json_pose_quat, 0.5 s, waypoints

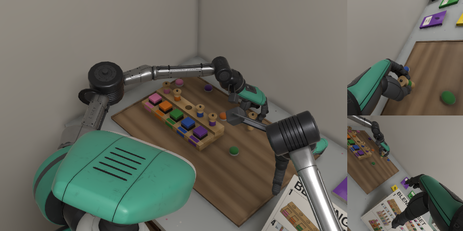R 418 -112 360, 0 -1 -100, 91 42 0, 96, tips 15 -12 123, 21 106 124, 4 106 125, -13 107 122, -28 104 102. L 677 238 79, 0 0 -100, -87 50 0, 14, tips 15 -32 124, 24 -60 125, 6 -62 125, -9 -40 60, -21 -39 54. Base. Camera -60 -443 1009, 40 61 -68, 83 -56 -2
{"right": {"position": [0.418, -0.112, 0.360], "rotation": [0.002, 0.541, 0.841, -0.003], "gripper": 0.096, "thumb": [0.015, -0.012, 0.123], "index": [0.021, 0.106, 0.124], "middle": [0.004, 0.106, 0.125], "ring": [-0.013, 0.107, 0.122], "little": [-0.028, 0.104, 0.102]}, "left": {"position": [0.677, 0.238, 0.079], "rotation": [0.000, 0.499, -0.866, 0.000], "gripper": 0.014, "thumb": [0.015, -0.032, 0.124], "index": [0.024, -0.060, 0.125], "middle": [0.006, -0.062, 0.125], "ring": [-0.009, -0.040, 0.060], "little": [-0.021, -0.039, 0.054]}, "base": [0.000, 0.000, 0.000]}

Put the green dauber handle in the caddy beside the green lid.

{"left": {"position": [0.628, 0.327, 0.165], "rotation": [0.006, 0.501, -0.866, -0.004], "gripper": 0.000, "thumb": [0.016, -0.044, 0.120], "index": [0.022, -0.055, 0.123], "middle": [0.006, -0.056, 0.122], "ring": [-0.010, -0.041, 0.057], "little": [-0.021, -0.041, 0.051]}}
